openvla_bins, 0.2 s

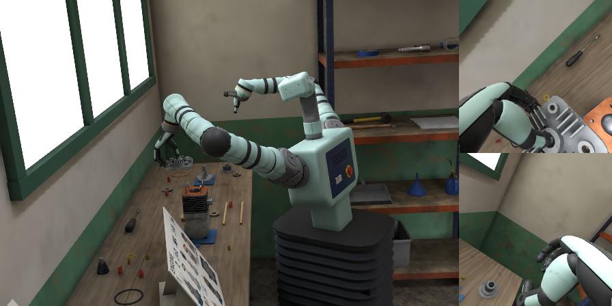R 26 -203 2522, -21 80 56, 8 -56 82, 21, tips 14 16 91, 13 63 92, 6 36 62. L -209 30 1894, 36 89 28, 93 -36 -7, 36, tips 12 -14 105, 18 -62 105, 4 -62 105. Base. Camera 886, -7 -96 -28

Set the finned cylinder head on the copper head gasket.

128 128 128 128 128 128 64 128 128 128 128 128 128 128 128 128 146 151 130 128 138 131 67 128 128 128 128 128 128 128 128 128 128 128 128
